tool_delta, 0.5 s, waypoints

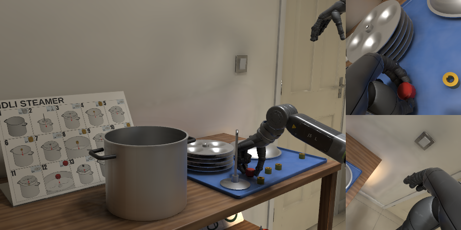R 600 -56 1363, 0 100 0, -64 0 77, 96, tips 15 -12 123, 21 106 124, 4 106 125, -13 107 122, -28 104 102. L 252 376 1051, 0 100 0, 70 0 -71, 25, tips 15 -27 124, 23 -67 125, 6 -68 125, -10 -40 63, -21 -39 57. Base. Camera 403, 0 18 98, 100 0 0

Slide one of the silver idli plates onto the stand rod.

R500500500 L567479471500500500484t501489497i499505499m500507498r500500495l500500496 B500500500
